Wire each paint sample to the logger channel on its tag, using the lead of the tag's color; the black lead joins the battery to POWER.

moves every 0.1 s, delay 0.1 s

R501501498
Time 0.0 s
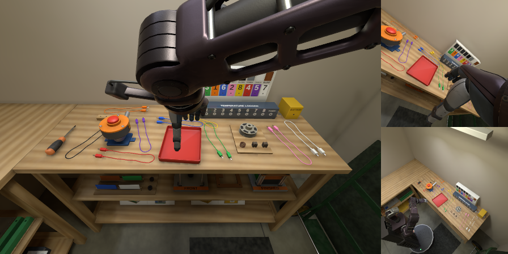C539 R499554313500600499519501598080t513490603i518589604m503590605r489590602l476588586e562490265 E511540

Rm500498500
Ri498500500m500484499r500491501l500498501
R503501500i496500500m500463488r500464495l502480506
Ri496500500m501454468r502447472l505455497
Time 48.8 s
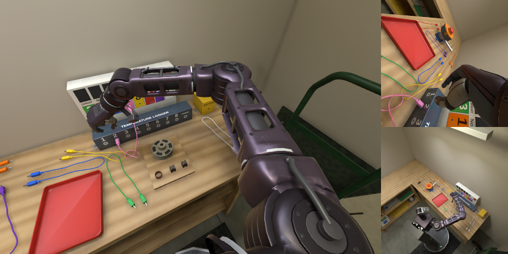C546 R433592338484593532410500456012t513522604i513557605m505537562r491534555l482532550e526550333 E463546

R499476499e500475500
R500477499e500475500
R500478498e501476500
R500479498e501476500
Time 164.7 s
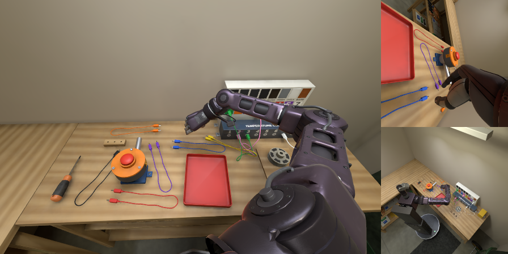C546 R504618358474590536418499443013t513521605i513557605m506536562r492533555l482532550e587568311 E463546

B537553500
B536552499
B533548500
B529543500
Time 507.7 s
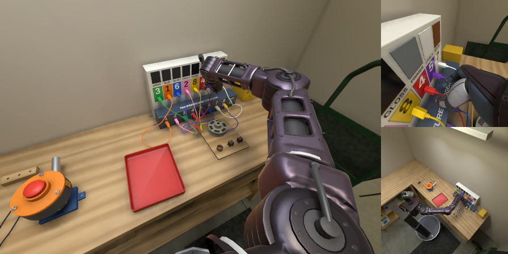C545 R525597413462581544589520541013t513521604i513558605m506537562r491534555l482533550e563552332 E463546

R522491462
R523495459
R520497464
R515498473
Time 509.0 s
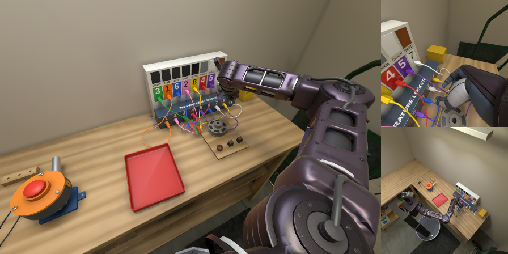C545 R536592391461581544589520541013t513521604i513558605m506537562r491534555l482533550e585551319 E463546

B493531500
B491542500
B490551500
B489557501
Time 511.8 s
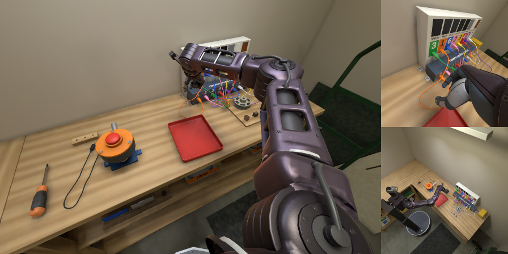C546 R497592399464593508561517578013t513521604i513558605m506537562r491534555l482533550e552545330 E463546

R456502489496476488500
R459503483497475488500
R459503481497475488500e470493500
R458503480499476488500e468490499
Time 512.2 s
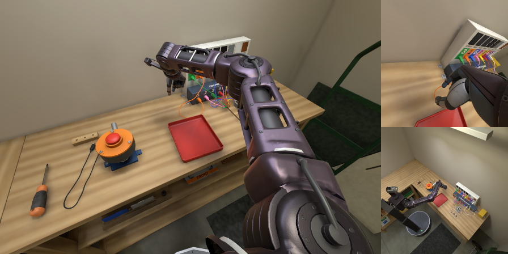C546 R479594394481598492533514593013t513521604i513558605m506537562r491534555l482533550e536544333 E463546

R458503480500476488500e467493498
R458504479501475488500e469499497
R459504479501476487500e466500495
R459503478503476488500e466500495
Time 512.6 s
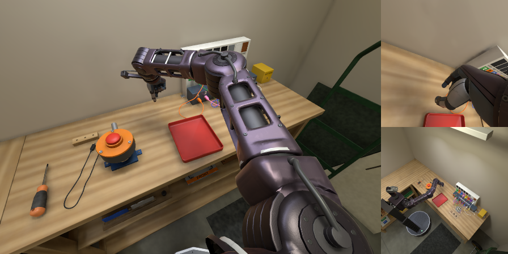C546 R463596386502599489500511599013t513521604i513558605m506537562r491534555l482533550e522542332 E463546

R458503477504476488500e468500492
R458504477505476488500e466503491
R459504478505476489500e467504490
R459504477506476490500e469503489
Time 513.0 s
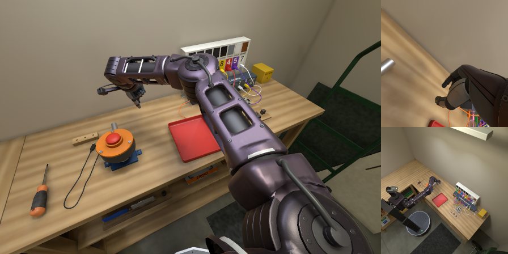C546 R446597378522597499468508594013t513521604i513558605m506537562r491534555l482533550e508542329 E463546

R459505476508476490500e470502487
R459506476509475491500
R459507476509475491500
R460511474510476492500
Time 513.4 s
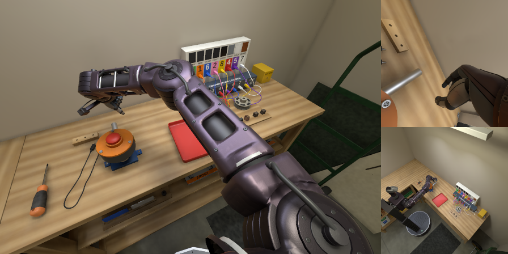C546 R430600369533592520438505578013t513521604i513558605m506537562r491534555l482533550e495543324 E463546

R460517471511476493500
R462524469511477494500
R465529469511479495500
R467533468511479497500
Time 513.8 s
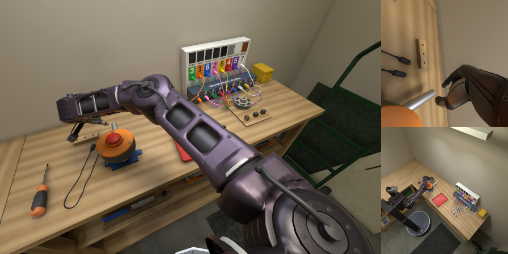C546 R414607359532584544416503554013t513521604i513558605m506537562r491534555l482533550e485548318 E463546

R468533468510480498500e483529483
R474528474508483498500e488531485
R481521480507488499500e493528488
R490512489504493500500e498519494
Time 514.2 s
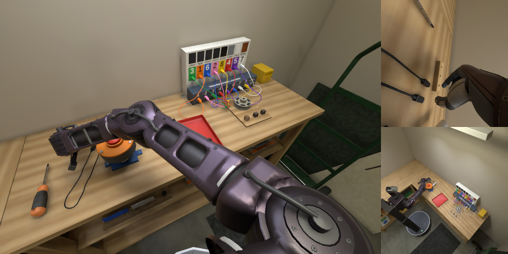C546 R401620348521576562405501531013t513521604i513558605m506537562r491534555l482533550e478560311 E463546

Re500510498
R500500499
hold
hold
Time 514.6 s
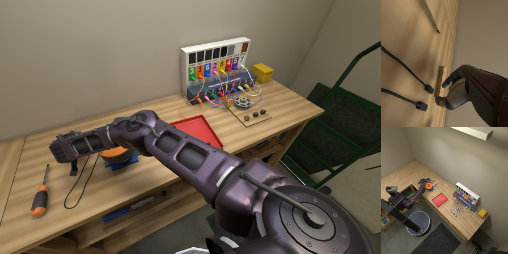C546 R399623346518575564404500527013t513521604i513558605m506537562r491534555l482533550e477565309 E463546

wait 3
R500497498
hold
hold
R500499499
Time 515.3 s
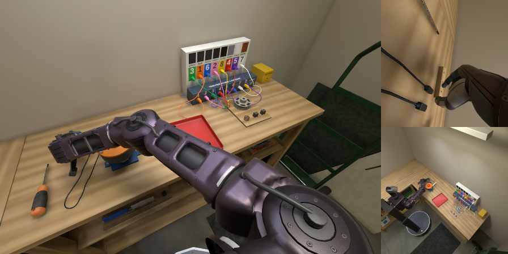C546 R399622346518575564404500527013t513521604i513558605m506537562r491534555l482533550e477565309 E463546

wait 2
R501509500501501500500
R501520501e498521492
R501522501501501500500e499525491
R501518500e499520491
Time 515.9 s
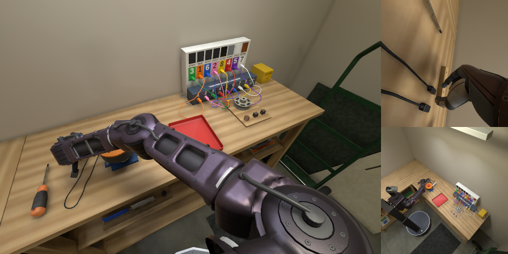C546 R399625346518574564404500528013t513521604i513558605m506537562r491534555l482533550e476568307 E463546

R501510499e499511495
R501503499500500500500
hold
R500499499
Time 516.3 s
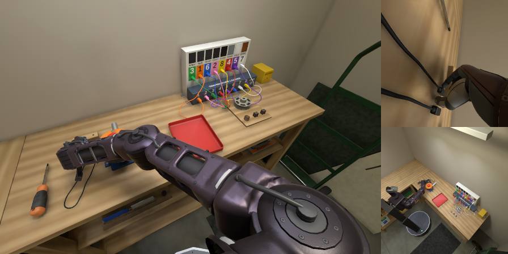C546 R400630347519574565404500528013t513521604i513558605m506537562r491534555l482533550e476573305 E463546

hold
Rt500504500i500496500
hold
Rt500504500i500496500
Rt500503500i500496500
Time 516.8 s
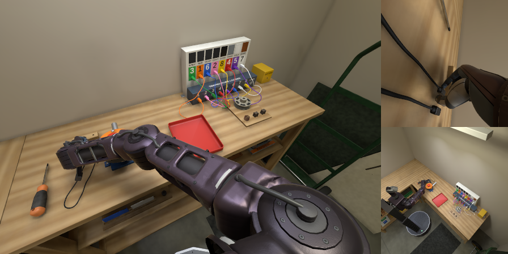C546 R400630347519574564404500528008t513525604i513554605m506537562r491534555l482533550e476573305 E463546

Rt500503500i500496500
Rt500503500i501496500
Rt500504500
Rt500503499i500496499l500500499
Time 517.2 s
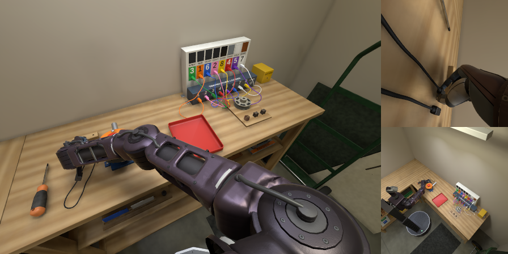C546 R400630347519574564404500528004t513527604i513551606m506537562r491534555l482533550e476573305 E463546

Rt501507497i501492497m500499498r500500498l500500498
Rt501511496i502488495m500500497l501500498
Ri502489496r500500497l501501498
Rm500500497l501501498
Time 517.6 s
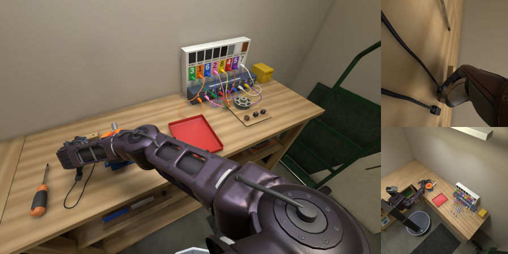C546 R400630347519574564404500528002t513528604i513549605m506537560r492534554l482533549e476573305 E463546

Rr500500498l501500498
Rm500500497r500500498l500500498
hold
R500497499t501513496i502488496m500500497r500500498l500500498
R500485499t502517494i503484494r500500498e504497506
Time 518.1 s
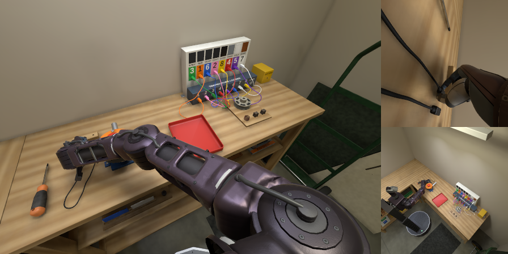C546 R400630347519574564404500528002t513528604i513550605m506537556r492534550l482533546e476573305 E463546

R501471499i503483493m500500498r500501498l500501498e509496511
R502460499500499502500i502482492m500501498e512491517
R503454499500498504500t502517494r500501499
R505449499501497507500r500501499l500501499
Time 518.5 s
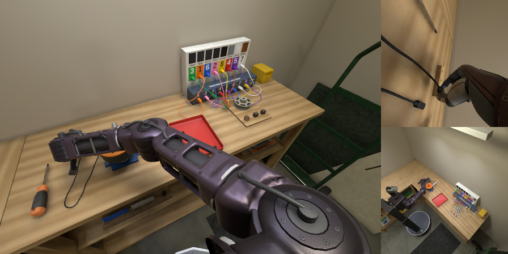C546 R400618347517574565404498527002t513529604i513549605m506538553r492534548l482534544e480571310 E463546

R508445499501496510500
R510443498501494512500
R510444498500493512500e530477523
R510445498500493513500e526479519
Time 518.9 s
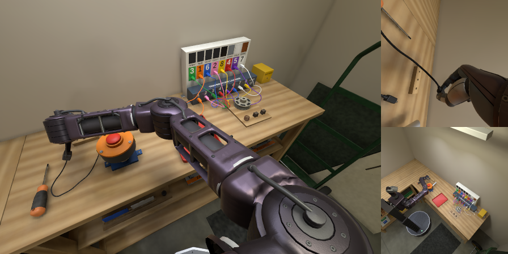C546 R402595346501575566403484520002t513529604i513549605m506538553r492535547l482535543e490563320 E463546

R509445498500493513500e527480516
R509444498499493513500
R509444498499493513500
R509445498499493512500
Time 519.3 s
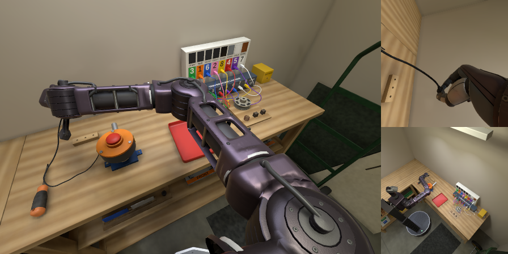C546 R406573346481574565407466511002t513529604i513549605m506538553r492535547l482535543e501555327 E463546

R507444498499494511500
R506445498499494511500e513478504
R505446498499494510500
R504449498499494509500
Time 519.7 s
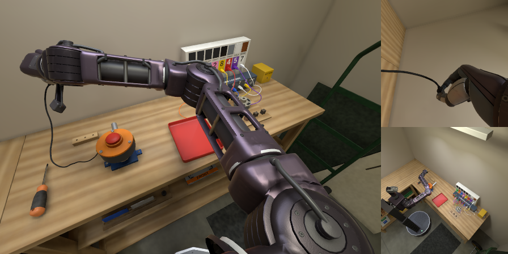C546 R408549345463570561413451503002t513529604i513549605m506538553r492535547l482535543e508546330 E463546

R503451499499495508500
R502453499499496508500
R501453499499496507500
R501453498499496507500
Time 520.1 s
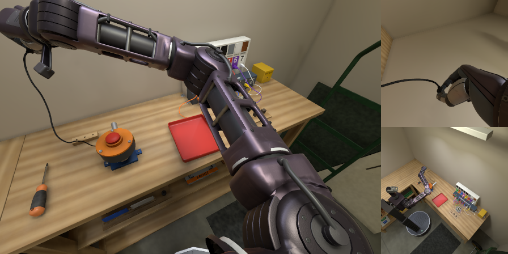C546 R409528345451566557419442498002t513529604i513549605m506538553r492535547l482535543e511539330 E463546

R501453498499496507500e500478496
R501454499498496507500
R501453499499496506500
R500454499499496506500
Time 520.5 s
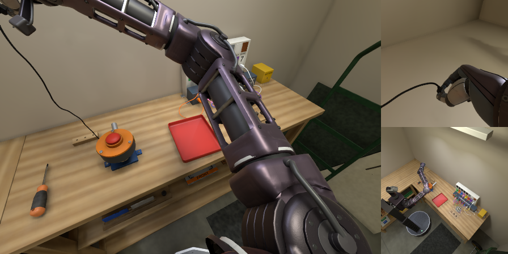C546 R409510345442563552425434495002t513529604i513549605m506538553r492535547l482535543e511531328 E463546

R500454498499496507500
R501453498498495507500
R502453498499496507500
R508455497499496507500
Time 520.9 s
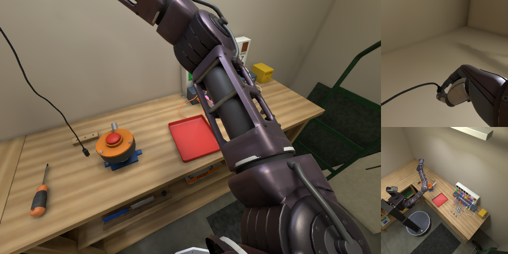C546 R409490345433558546432427492002t513529604i513549605m506538553r492535547l482535543e508523325 E463546

R514458495498496507500
R520466493498496506500
R523475492499497505500e516492502
R526484491500497504500
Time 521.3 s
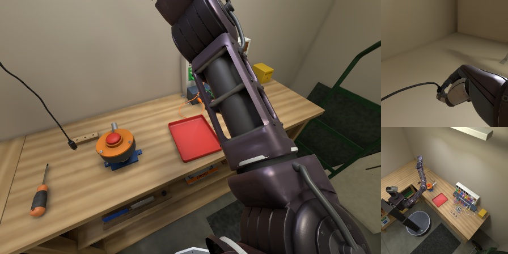C546 R415474344426553541439421490002t513529604i513549605m506538553r492535547l482535543e508517322 E463546

R527488491499498503500
R527491490499498503500
R528492490499498503500
R528493490499498503500
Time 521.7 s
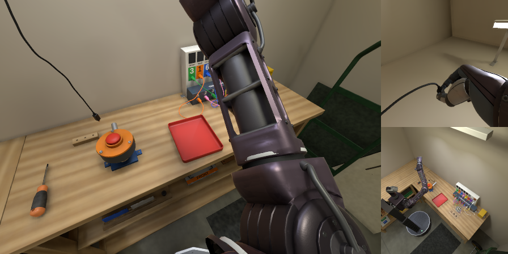C546 R427470340422549538443418489002t513529604i513549605m506538553r492535547l482535543e516517324 E463546

R528492490499498502500
R528492490499498502500
R528492490499498503500
R528493490499498503500
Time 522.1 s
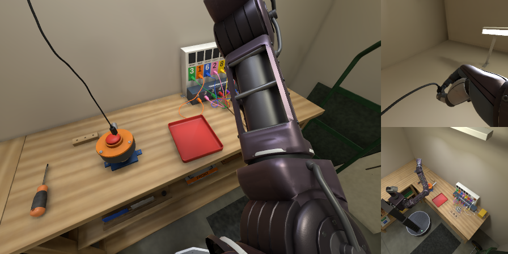C546 R438467337419547535447416489002t513529604i513549605m506538553r492535547l482535543e525518326 E463546

R528493490499497503500
R527493491
R523493492500498502500e519501499
R513496494
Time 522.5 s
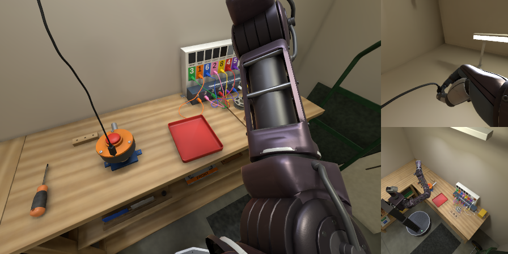C546 R450464334416544533450414488002t513529604i513549605m506538553r492535547l482535543e533520327 E463546

R505498496
hold
hold
hold
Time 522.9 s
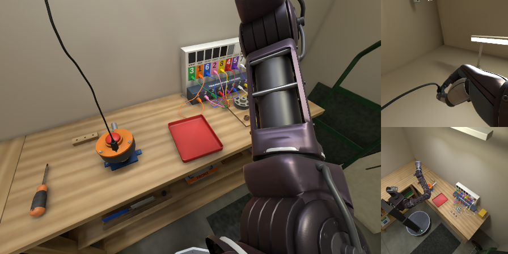C546 R452463333416543532451413488002t513529604i513549605m506538553r492535547l482535543e537519327 E463546

hold
hold
R498500498
hold
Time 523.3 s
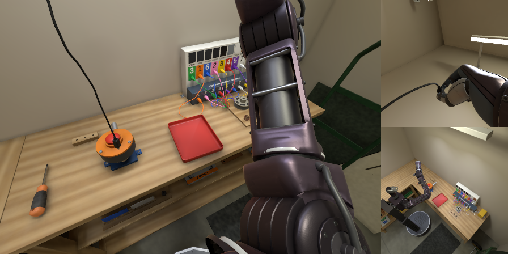C546 R452463333416543532451413488002t513529604i513549605m506538553r492535547l482535543e537519327 E463546

hold
hold
hold
hold
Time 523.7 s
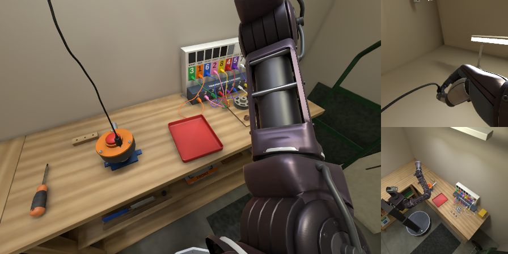C546 R452463333416543532451413488002t513529604i513549605m506538553r492535547l482535543e536519327 E463546

hold
hold
hold
hold
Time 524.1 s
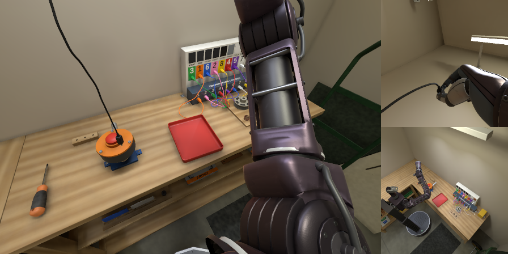C546 R452463333416543532451413488002t513529604i513549605m506538553r492535547l482535543e536519327 E463546

hold
hold
hold
hold
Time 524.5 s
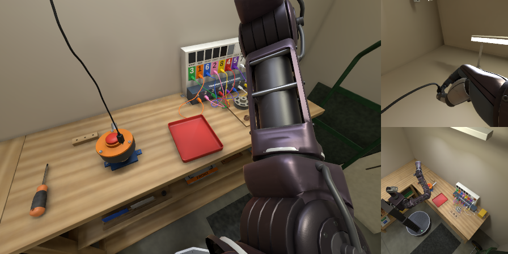C546 R452463333416543532451413488002t513529604i513549605m506538553r492535547l482535543e536519327 E463546

hold
hold
hold
hold
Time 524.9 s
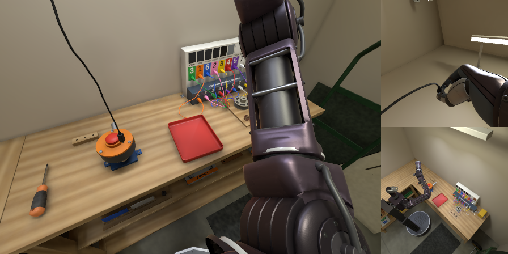C546 R452463333416543532451413488002t513529604i513549605m506538553r492535547l482535543e536519327 E463546

hold
hold
hold
hold
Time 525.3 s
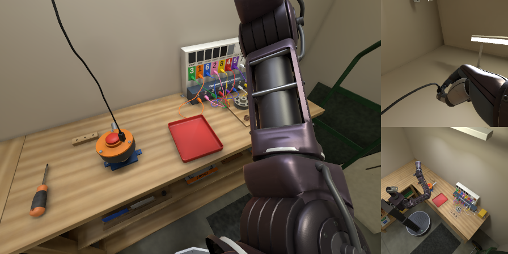C546 R452463333416543532451413488002t513529604i513549605m506538553r492535547l482535543e536519327 E463546

hold
hold
hold
hold
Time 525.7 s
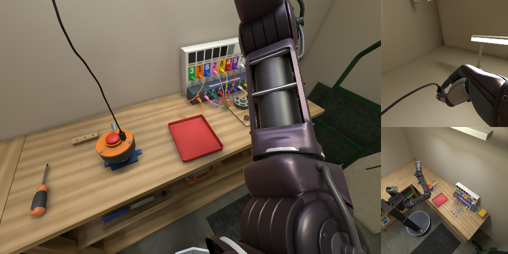C546 R452463333416543532451413488002t513529604i513549605m506538553r492535547l482535543e536519327 E463546

hold
hold
hold
hold
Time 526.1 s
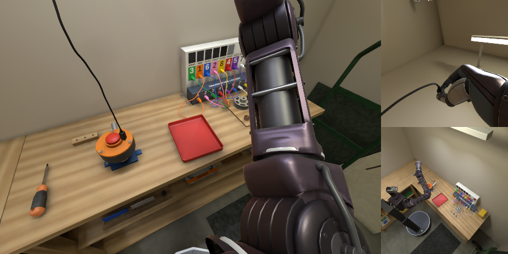C546 R452463333416543532451413488002t513529604i513549605m506538553r492535547l482535543e536519327 E463546

hold
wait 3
B500499500
B500496500
B500491500
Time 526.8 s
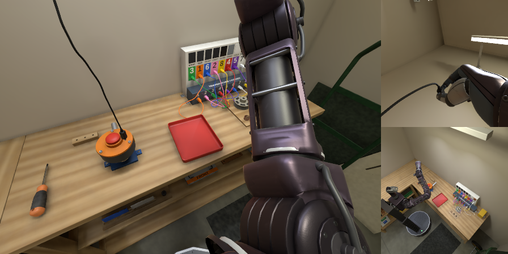C546 R452463333416543532451413488002t513529604i513549605m506538553r492535547l482535543e537519327 E463546

B500485500
B500479500
B499474500
B499469500
